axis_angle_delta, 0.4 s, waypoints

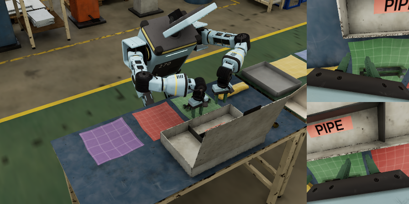R 559 -111 66, 0 0 -100, 2 -100 0, 44. L 532 91 65, 0 1 -100, -30 -95 -1, 43. Base. Camera 1682 -1077 1272, -68 41 -61, 52 86 -1

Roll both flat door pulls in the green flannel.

right position: 0.3 1.0 -1.3; rotation: -0.03 0.04 -1.00 0.9
left position: 2.2 0.3 -1.1; rotation: 0.00 -0.01 1.00 15.0
base: 0.0 0.0 0.0
